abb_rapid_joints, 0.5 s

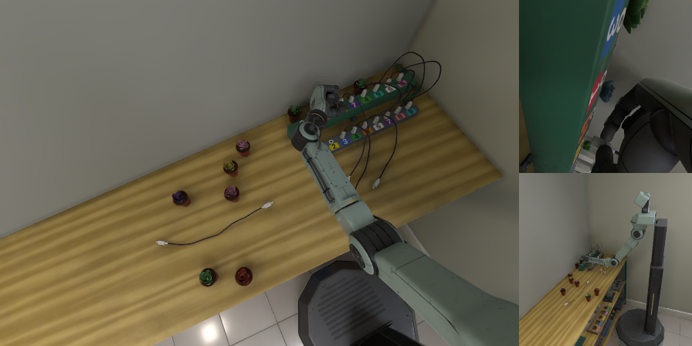R joints 4 28 63 -69 -54 -2, 755 -253 90, -7 -94 -33, 100 -7 -2, 0, tips 22 41 129, 26 66 132, 8 54 75, -14 52 66. Torso joints 691. Base. Camera 347 191 840, 38 -8 -92, -45 -88 -11
MoveAbsJ [3.6,28.5,62.7,-69.3,-53.9,-2.4], vmax, fine, tool0;
g_MoveTo 0.0;
Set_thumb [22.5,41.1,129.3];
Set_index [26.1,65.5,131.8];
Set_middle [7.9,54.0,74.8];
Set_ring [-14.1,51.7,66.1];
Set_torso [690.8];
Set_base [0.0,0.0,0.0];

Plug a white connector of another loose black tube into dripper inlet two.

MoveAbsJ [3.7,28.7,61.6,-69.1,-53.6,-1.8], vmax, fine, tool0;
g_MoveTo 0.4;
Set_thumb [25.7,62.7,117.6];
Set_index [30.0,43.6,114.9];
Set_middle [7.8,54.0,75.4];
Set_ring [-14.1,51.7,67.1];
Set_base [0.1,0.0,0.0];
